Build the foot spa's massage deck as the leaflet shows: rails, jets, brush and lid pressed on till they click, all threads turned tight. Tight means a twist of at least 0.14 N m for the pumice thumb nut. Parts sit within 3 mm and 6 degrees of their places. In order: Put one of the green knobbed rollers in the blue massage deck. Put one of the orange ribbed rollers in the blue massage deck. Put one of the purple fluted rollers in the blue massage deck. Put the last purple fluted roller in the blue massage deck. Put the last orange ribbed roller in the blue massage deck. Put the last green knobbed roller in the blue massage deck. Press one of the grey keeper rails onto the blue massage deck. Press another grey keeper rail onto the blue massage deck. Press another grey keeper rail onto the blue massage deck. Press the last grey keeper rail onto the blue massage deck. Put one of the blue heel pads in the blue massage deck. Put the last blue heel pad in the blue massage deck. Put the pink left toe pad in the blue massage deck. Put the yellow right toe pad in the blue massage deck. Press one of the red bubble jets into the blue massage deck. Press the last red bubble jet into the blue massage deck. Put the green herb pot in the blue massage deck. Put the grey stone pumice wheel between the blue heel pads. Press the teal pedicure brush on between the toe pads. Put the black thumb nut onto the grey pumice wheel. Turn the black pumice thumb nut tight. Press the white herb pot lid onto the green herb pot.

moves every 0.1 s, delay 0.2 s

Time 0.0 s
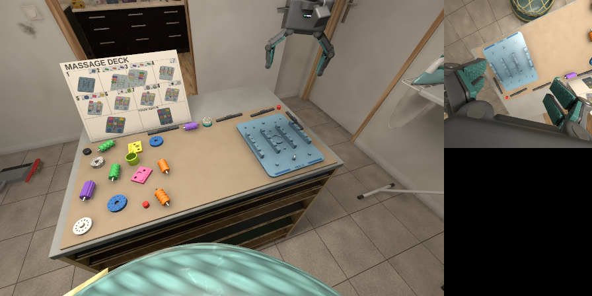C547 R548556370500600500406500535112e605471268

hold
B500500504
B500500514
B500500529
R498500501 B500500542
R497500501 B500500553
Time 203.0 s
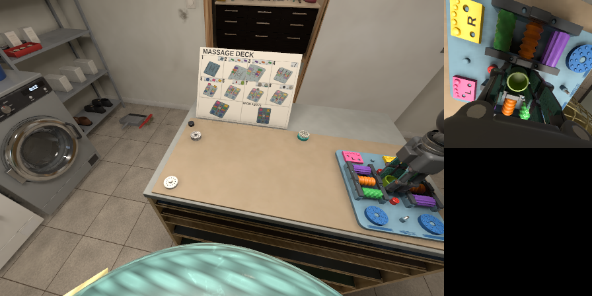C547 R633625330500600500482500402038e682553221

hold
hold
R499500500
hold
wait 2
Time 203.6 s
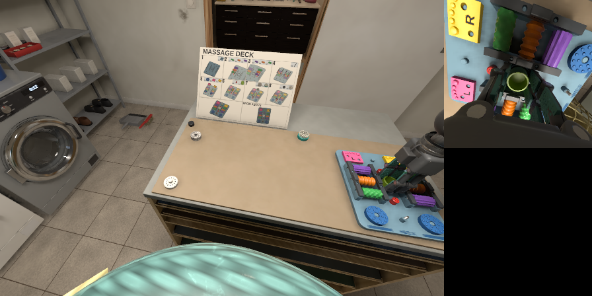C547 R633626330500600500482500402038e682554221

R500500500500500500510
R500500500500500500509
hold
R499499500
R499497500
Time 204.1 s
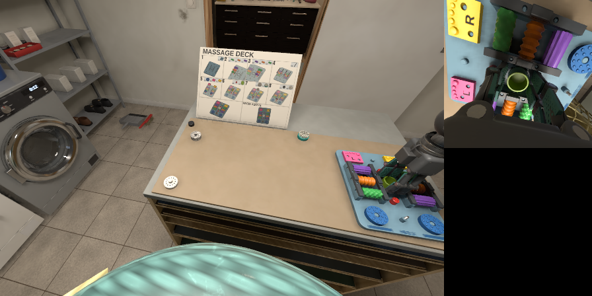C547 R633626330500600500482500402047e682554221

R500493500
R499486500
R497475500
R488468504
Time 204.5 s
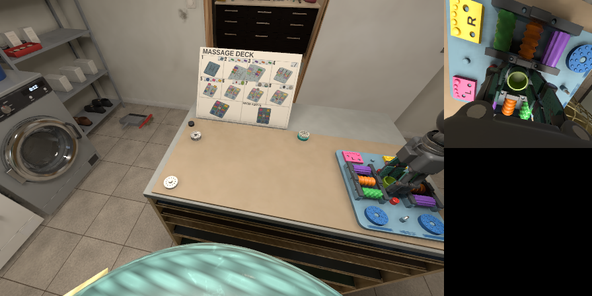C547 R633624330500600500482500402047e682553221

R471470511
R455479518e491475536
R446490522e488476547
R443499522e485477551
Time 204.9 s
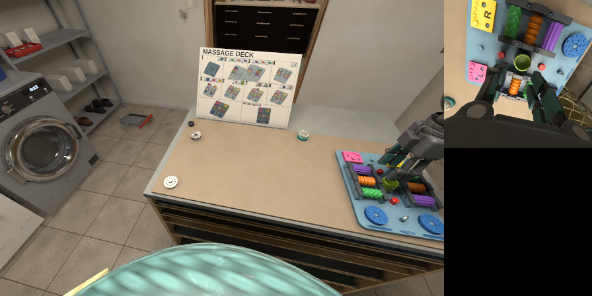C547 R621611334500600501482501402047e680544229

R443503522e482478552
R442503522500500501500e479480553
R442504522e476482553
R442504523e474484552
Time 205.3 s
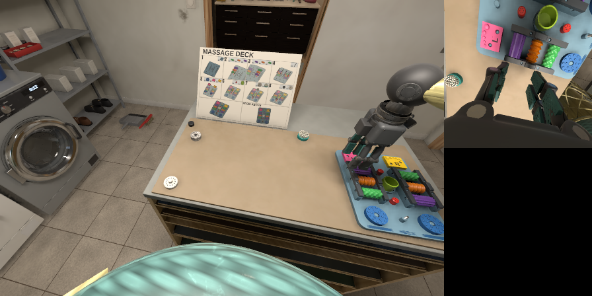C547 R600611343501600500482500402047e674536247

R442504522e471486552
R443504522e468488551
R443503523e467490549
R442503522e463491549
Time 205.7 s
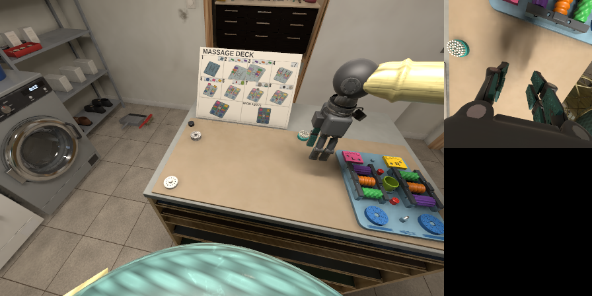C547 R575613352501600499482500402047e662528271

R442504522e461493547
R443504522e459495544
R443504522e458497542
R443503523e456499541
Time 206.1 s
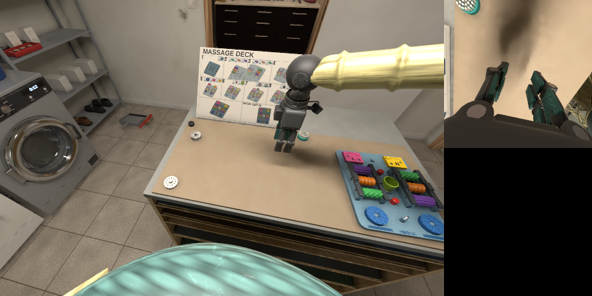C547 R550614362501600500482500402047e645523292

R443503523e455500538
R442504523e453502536
R442504523e452504534
R443504522e452505531
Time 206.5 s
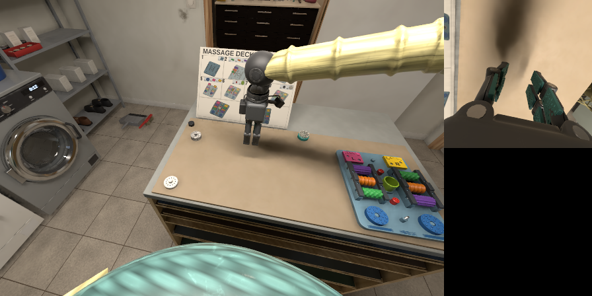C547 R525615372501600499482500402047e625522311

R443504522e451506528
R444504522e450507526
R445504522501500501500e450509523
R448504521e453510520
